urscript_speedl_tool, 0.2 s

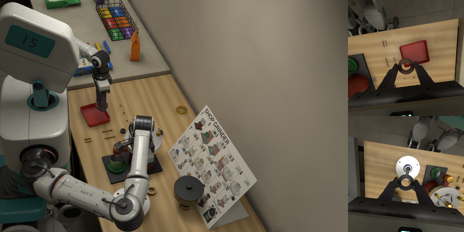R 12 1207 919, 0 100 1, -38 -1 92, 57. L -183 1316 1385, 0 100 -1, -38 1 93, 57. Base. Camera 1434, 8 70 71, 99 -12 0

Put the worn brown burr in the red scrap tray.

speedl(in_tool([0.000, 0.000, 0.000, 0.00, 0.00, 0.00]), a=5) # right
rq_move(161) # right
speedl(in_tool([0.049, 0.147, 0.144, 0.00, 0.00, 0.00]), a=5) # left
rq_move(161) # left
set_base([0.000, 0.000, 0.00])
